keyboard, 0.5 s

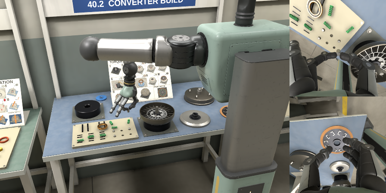R 607 704 1363, -13 99 -6, 22 -3 -98, 27, tips 0 -23 145, 23 22 146, 0 21 146, -23 22 146. L -106 706 1190, -9 99 -7, 73 11 67, 6, tips 0 14 129, 23 -98 134, 0 -9 131, -23 -93 136. Base. Camera 827, -1 47 88, 100 2 0

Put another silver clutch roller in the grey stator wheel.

R> d1 w1 L> d105 r5 w53 i1 e13 l1 x6 thumb 0 -2 -2 index 0 4 3 middle 0 3 -3
